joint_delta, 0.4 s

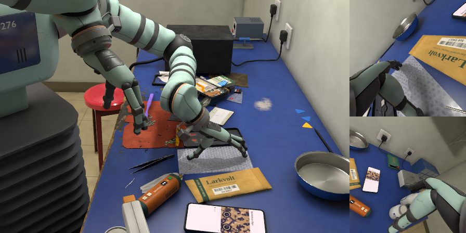R joints 133 29 -97 104 -123 86 -99, 460 81 251, 0 0 -100, 100 0 0, 81, tips 13 -10 103, 18 89 104, 3 90 105. L joints 25 60 -32 119 61 -120 139, 451 360 2, 0 1 -100, -60 -80 -1, 81, tips 12 31 89, 18 -110 90, 3 -111 91. Torso joints 193. Camera 897 -211 555, -62 59 -51, 69 73 0

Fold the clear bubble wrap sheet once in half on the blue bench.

R499498500497501500498500 L497493492487479518492500t500500500i500500499m500500500
